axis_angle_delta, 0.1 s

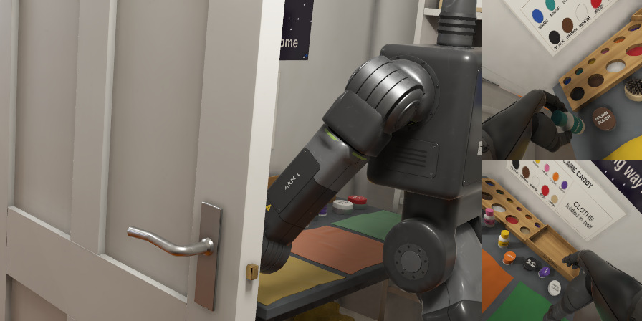R 372 -410 189, 0 0 -100, 100 0 0, 96, tips 15 -12 123, 21 106 124, 4 106 125, -13 107 122, -28 104 102. L 507 151 111, 0 0 -100, -99 11 0, 27, tips 15 -23 124, 25 -67 126, 6 -62 125, -9 -41 58, -21 -41 52. Base. Camera -520 1343 537, 57 -80 -20, -80 -59 8

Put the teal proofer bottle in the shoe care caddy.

right position: 0.0 0.0 0.0
left position: 3.5 -2.3 0.5; rotation: 0.01 0.37 -0.93 2.2; gripper: 1.2; thumb: 0.1 -1.8 -0.4; index: -0.2 1.1 -0.3; middle: 0.0 0.7 -0.3; ring: -0.1 -0.1 -0.1; little: 0.0 0.0 -0.1
